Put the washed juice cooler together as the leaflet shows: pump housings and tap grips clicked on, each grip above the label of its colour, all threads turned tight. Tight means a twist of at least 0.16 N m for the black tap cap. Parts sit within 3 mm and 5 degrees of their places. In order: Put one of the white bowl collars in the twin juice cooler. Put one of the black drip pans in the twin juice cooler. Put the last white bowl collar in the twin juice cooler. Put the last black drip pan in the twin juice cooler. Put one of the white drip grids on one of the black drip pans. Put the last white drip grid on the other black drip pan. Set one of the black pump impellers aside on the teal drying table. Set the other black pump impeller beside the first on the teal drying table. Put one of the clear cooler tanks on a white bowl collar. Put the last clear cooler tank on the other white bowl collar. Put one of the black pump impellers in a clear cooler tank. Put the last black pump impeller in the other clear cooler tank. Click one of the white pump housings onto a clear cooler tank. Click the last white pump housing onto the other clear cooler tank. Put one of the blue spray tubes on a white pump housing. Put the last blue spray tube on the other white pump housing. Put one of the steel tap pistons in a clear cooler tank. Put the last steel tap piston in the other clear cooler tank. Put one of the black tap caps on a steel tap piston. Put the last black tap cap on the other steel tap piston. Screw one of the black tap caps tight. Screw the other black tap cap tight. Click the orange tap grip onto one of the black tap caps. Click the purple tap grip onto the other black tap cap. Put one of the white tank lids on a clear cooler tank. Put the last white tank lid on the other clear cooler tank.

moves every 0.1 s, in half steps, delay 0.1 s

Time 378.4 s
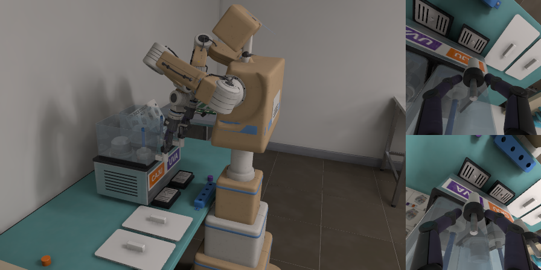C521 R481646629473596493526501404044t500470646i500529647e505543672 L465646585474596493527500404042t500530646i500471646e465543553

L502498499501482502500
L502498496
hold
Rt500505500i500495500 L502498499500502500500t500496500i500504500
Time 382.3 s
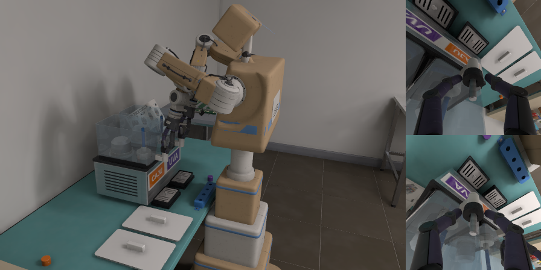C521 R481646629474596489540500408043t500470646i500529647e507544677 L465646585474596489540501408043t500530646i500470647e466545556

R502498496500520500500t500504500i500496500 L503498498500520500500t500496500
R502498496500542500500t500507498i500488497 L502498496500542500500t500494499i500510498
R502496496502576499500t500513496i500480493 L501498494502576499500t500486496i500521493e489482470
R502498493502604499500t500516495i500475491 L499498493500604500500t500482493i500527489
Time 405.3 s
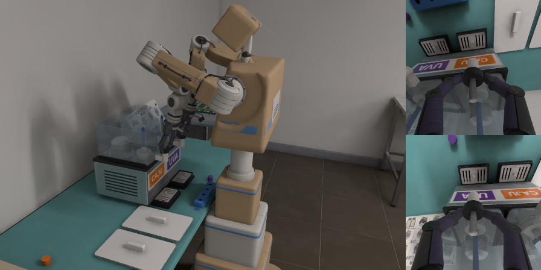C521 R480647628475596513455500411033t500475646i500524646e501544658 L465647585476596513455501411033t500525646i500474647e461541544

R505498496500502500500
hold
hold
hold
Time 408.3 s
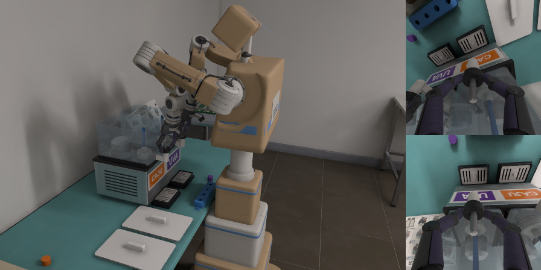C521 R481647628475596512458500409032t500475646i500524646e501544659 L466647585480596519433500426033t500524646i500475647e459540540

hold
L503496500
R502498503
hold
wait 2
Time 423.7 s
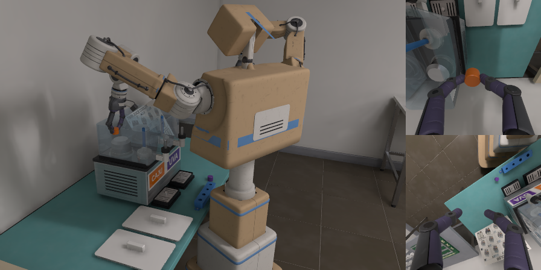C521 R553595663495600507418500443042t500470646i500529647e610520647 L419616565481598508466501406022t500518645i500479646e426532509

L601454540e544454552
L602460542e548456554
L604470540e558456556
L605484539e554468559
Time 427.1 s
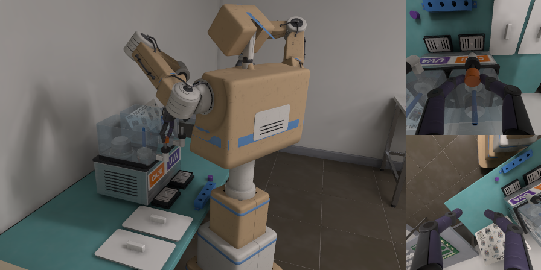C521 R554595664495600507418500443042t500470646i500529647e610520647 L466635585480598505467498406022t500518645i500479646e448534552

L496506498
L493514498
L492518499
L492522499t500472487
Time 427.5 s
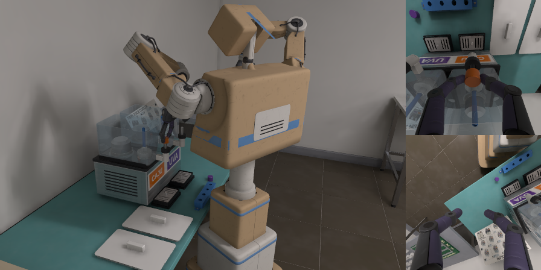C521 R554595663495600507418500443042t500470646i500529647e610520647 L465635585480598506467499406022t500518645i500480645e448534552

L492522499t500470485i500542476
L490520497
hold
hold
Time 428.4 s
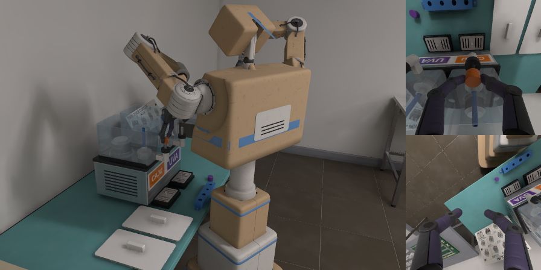C521 R553595664495600507418500443042t500470646i500529647e609520647 L465635585480598505467499406022t500519645i500480645e447535552

L503482495
L503480495
hold
hold
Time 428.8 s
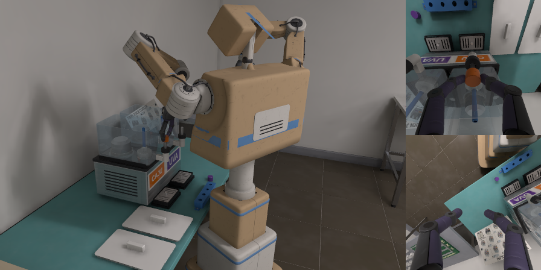C521 R553595664495600507418500443042t500470646i500529647e610520647 L465633585480598505467498406022t500519645i500480645e448533551

L500494497
hold
L500496497
L500506497
L501514494
L501510494
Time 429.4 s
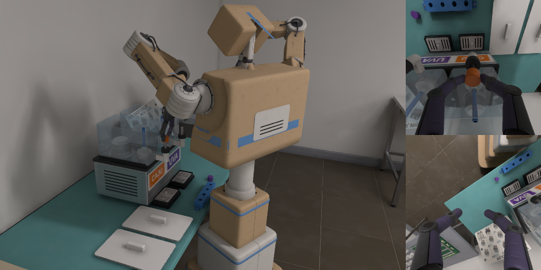C521 R554595664495600507418500443042t500470646i500529647e610520647 L465634585480598505467498406022t500519645i500480645e448533551

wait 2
L499500496t500477489i500534483
Lt500492497i500513496
Lt500501500i500499500
Lt500503500i500497500
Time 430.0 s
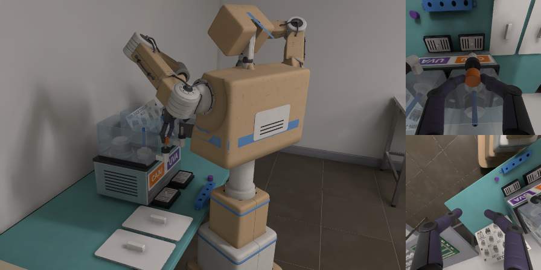C521 R554595664495600507418500443042t500470646i500529647e610520647 L465635585480598505467498406024t500519645i500479646e447534552

Lt500504500i500496500
Lt500508500i500493500
L500498497t500508501i500493501
Lt500505501i500496501
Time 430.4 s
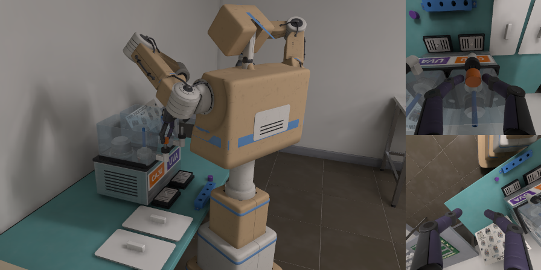C521 R553595664495600507418500443042t500470646i500529647e610520647 L465635585480598505467498406036t500526645i500473646e447535552

hold
hold
R490514487501498502500 L500472497
R480534478504498502500 L498444494
R472560471504498502500 L484428477
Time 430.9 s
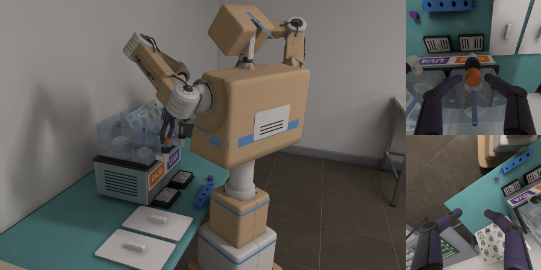C521 R553596663495600507418500443042t500470646i500529647e610521647 L466633585480598505467498406042t500529646i500471647e448533551

R469578468502496503500 L471424457e481448434
R465588466502496503500 L456428445499504498500e468454415
R467590465502498503500 L446434441498506494500e460468401
R467590465502498503500 L435444444497506490500
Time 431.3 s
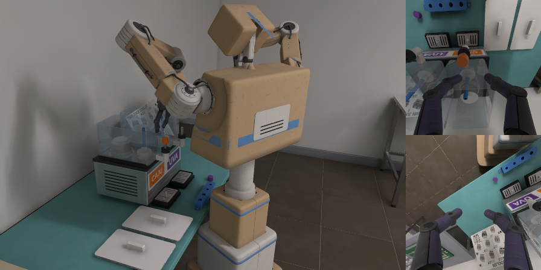C521 R546613657494599510419500441042t500470646i500529647e602526653 L460618578480598506465499406042t500529646i500471647e443523537

R465590466504496505500 L426448449497506490500
R465590466e427544517 L423448454495506491500
R465590466502498503500e425558519 L423446454495506494500e486494422
R465588466504496505500e430574518 L428446455498504497500e503482433
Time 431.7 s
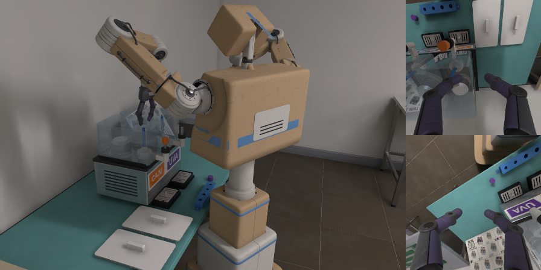C521 R539633650492599511420500440042t500470646i500529647e588535657 L445606567488599505461500408042t500529646i500471647e435521515

R465590466 L432448457498504497500e508482443
R465586466504498505500 L446462464e504494463
R464588465504496505500 L459474471e503500478
R464588465504496505500 L478486482498500501500e501500492
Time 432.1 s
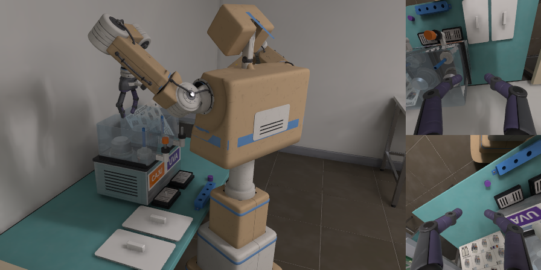C521 R531652643490599513421500438042t500470646i500529647e572550659 L430597559492600505458501409042t500529646i500471647e435519501

R465590466
R468592469502498503500e458596485
R473594476504496505500e471598482
R482594481e477588477
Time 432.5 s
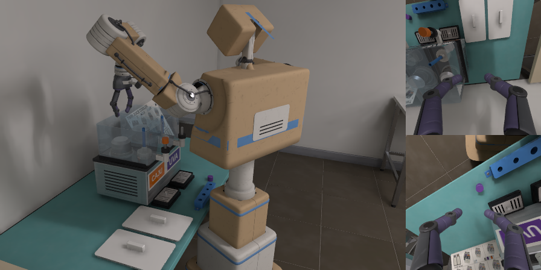C521 R522672636488598514423500436042t500470646i500529647e559567656 L427595556492600504458500409042t500529646i500471647e435519499

R489590486504498502500e494592479 L503498500500500500500
R495580494
R500558500
R503532500 L504496499
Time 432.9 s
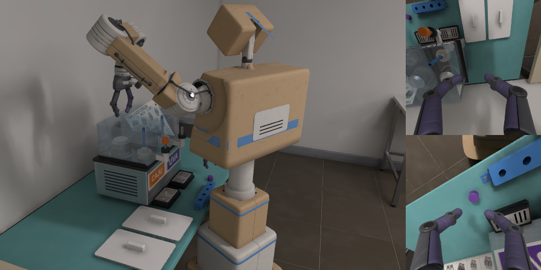C521 R519691633487598516424501435042t500470646i500529647e556586651 L427595556492600504458500409042t500529646i500471647e435519499

hold
hold
hold
hold
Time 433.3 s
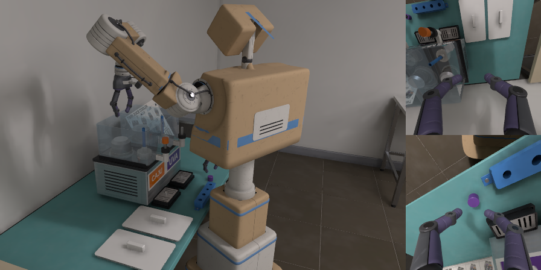C521 R519695633487598516424500435042t500470646i500529647e557589650 L427595556492600504458500409042t500529646i500471647e435519499

hold
L507496502
R500498500
hold
hold
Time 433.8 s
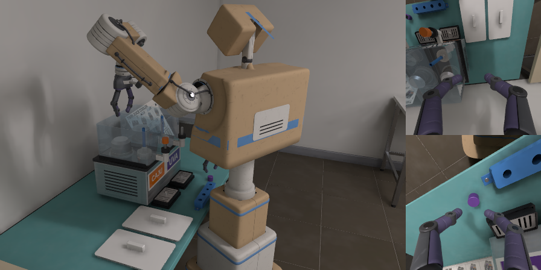C521 R519696633487598516424500435042t500470646i500529647e557589650 L427595557492600504458500409042t500529646i500471647e435518500

hold
R503514500e510520500
R501532502498500501500e518538496
R502538503
R503538500
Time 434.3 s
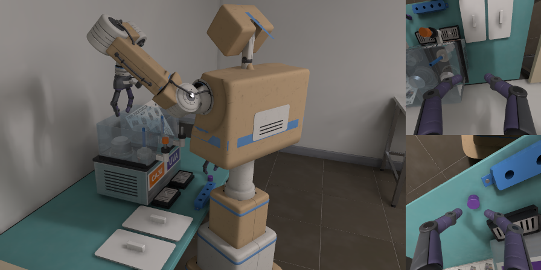C521 R519699633487598516424500435042t500470646i500529647e558593650 L427595557492600504458500409042t500529646i500471647e435519500

R503534498
R503530498
R503518500
hold
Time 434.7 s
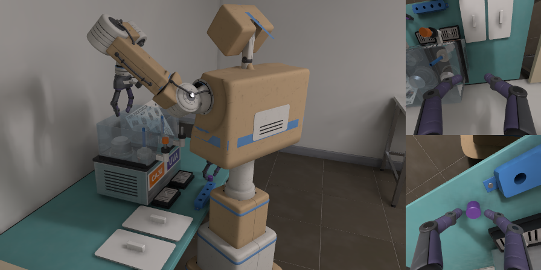C521 R519707633487598516424500435042t500470646i500529647e559599647 L427595557492600504458500409042t500529646i500471647e435519500

hold
hold
Rt500505500i500495500
hold
Rt500505500i500494500
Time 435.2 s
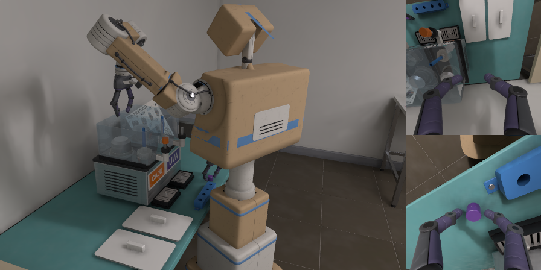C521 R519708633486598516424500435041t500471646i500528647e559600647 L427595557492600504458500409042t500529646i500471647e435519500

Rt500505500i500494500
Rt500505500i500494500
Rt500505500i500494500
Rt500505498i500491497
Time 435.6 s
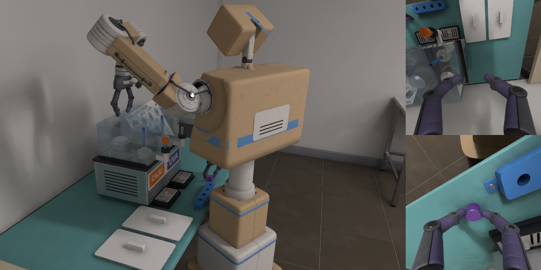C521 R519708633486598516424500435027t500478646i500521647e559600647 L427595557492600504458500409042t500529646i500471647e435519500

Rt500517493i500474488
Rt500528486i500460476
Rt500531484i500457473
hold
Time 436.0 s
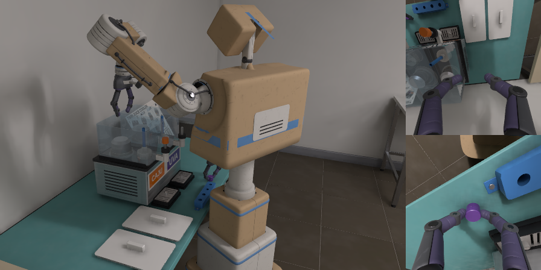C521 R519708633486598516424500435023t500480645i500519646e559600647 L427595557492600504458500409042t500529646i500471647e435519500

hold
R502476499 Lt500495500i500505500
R500452497
R495434497 Li500505500
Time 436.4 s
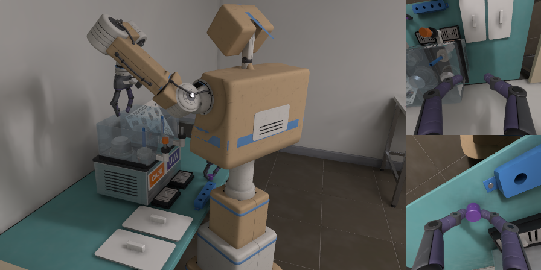C521 R519705633486598516424500435023t500480645i500519646e559599647 L427595557492600504458500409037t500527646i500473647e435519500

R485422494e484450512 Lt500494498i500510497
R477410490500496500500e476440509 Lt500499500i500501500
R470402488500492500500e475438504
R468400489499488498500e476432501 Lt500502501
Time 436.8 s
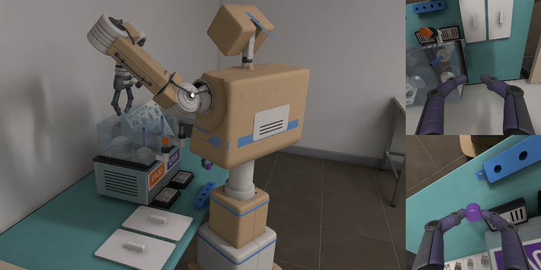C521 R515688632485598515425499434023t500480645i500519646e557588651 L427595557492600504458500409027t500522645i500479646e435519500

R469400494499486498500
R475400497502486499500
R476398499500486500500
R476396501499484498500
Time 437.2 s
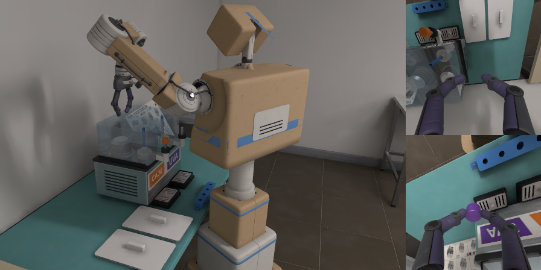C521 R508666631484598514432499426023t500480645i500519646e554573652 L427595557492600504458500409030t500524646i500476646e435519500

R474396503499484498500
R473398504500484500500e497428490
R471400502500482500500e498410481
R464402500499480498500e496416475
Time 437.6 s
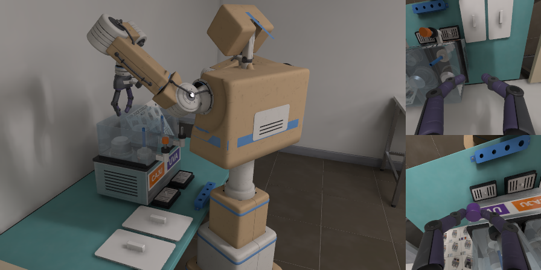C521 R502645631482598512442499419023t500480645i500519646e554558652 L427595557492600504458500409030t500524646i500476646e435519500

R455408498499478498500
R440424492500476500500
R430444486500476500500
R439478485500478500500
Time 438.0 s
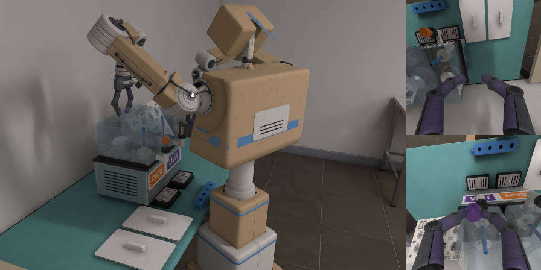C521 R490627630481598508456499410023t500480645i500519646e551543645 L427595557492600504458500409030t500524646i500476646e435519500

R453504486501482502500
R478510492501490502500
hold
hold
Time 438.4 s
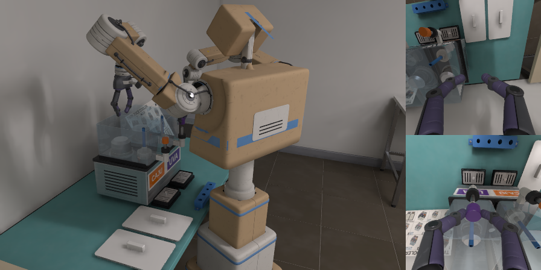C521 R481627628481598507466500406023t500480645i500519646e545544638 L427595557492600504458500409030t500524646i500476646e435518500

hold
R503498500
hold
R504504499
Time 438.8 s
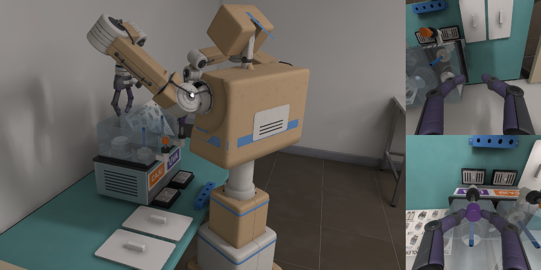C521 R481627628481598507466500406023t500480645i500519646e545544639 L427595557492600504458500409030t500524646i500476646e435518500

R506512501497500500500
R504518502
R504522502
R504522499
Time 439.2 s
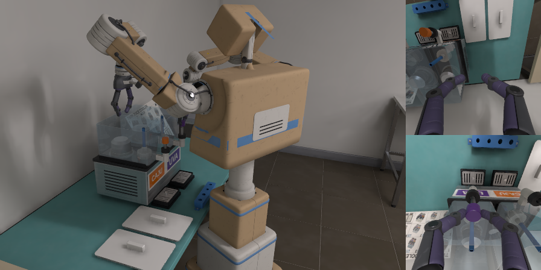C521 R481630628481598505466499406023t500480645i500519646e544546639 L427595557492600504458500409030t500524646i500476646e435518500

R504520499
R504514499
hold
hold
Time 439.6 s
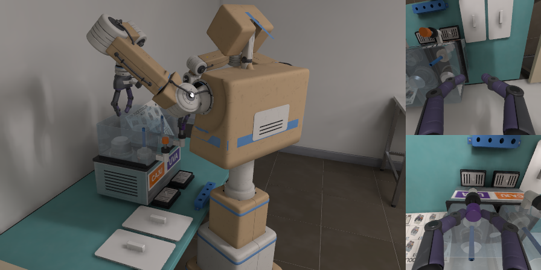C521 R481635628481598505466499406023t500480645i500519646e544549640 L427595557492600504458500409030t500524646i500476646e435519500

R502504499
R498508501
R498512501
R498518501
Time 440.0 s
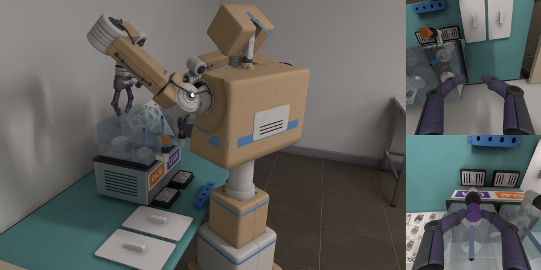C521 R481635628481598506466499406023t500481645i500519646e544549640 L428595557492600504458500409030t500524646i500476646e435518500

R498520501
R497522502
R497524502
hold
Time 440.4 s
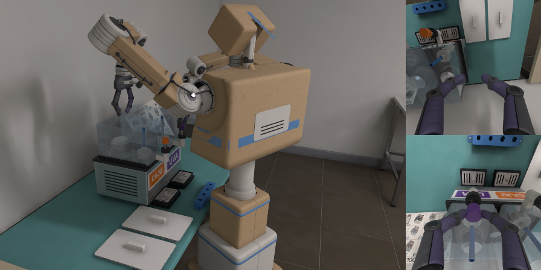C521 R481635629481598506466499406022t500481644i500519645e543550639 L428595556492600504458500409030t500524646i500476646e435519500

hold
R502512499
R506502498
R508496497
R508488497 L504496499
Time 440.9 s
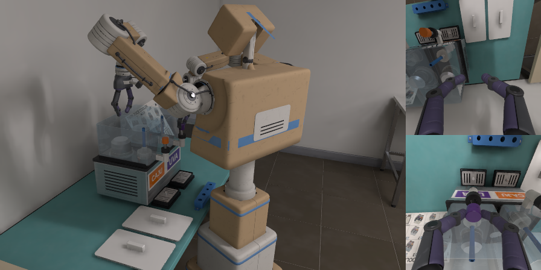C521 R481635629481598506466499406023t500481644i500519645e543549640 L427595557492600504458500409030t500524646i500476646e435519500

R508482497
R508478497
hold
hold
